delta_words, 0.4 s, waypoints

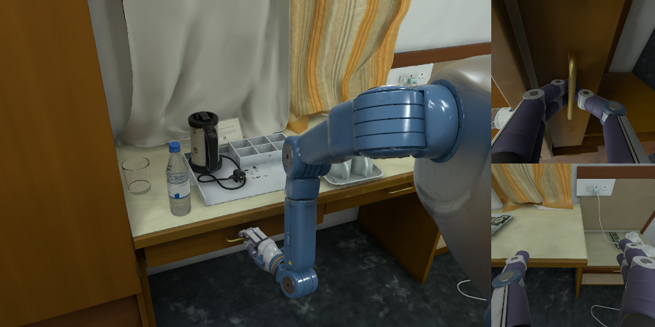R 825 548 1106, -35 36 87, 92 -4 39, 126, tips 0 -75 146, 12 74 147, -12 74 147. L 1 782 889, -57 10 82, 4 100 -9, 0, tips 0 3 143, 12 -1 144, -12 -5 146. Camera 1384, 0 51 86, 100 0 0

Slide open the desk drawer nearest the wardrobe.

R near 1 tipaway 0t500500500i500500500m500500500 L right 60 near 156 tipnear 24 cw 3 tipright 10 open 1t500483490i500513494m500514493
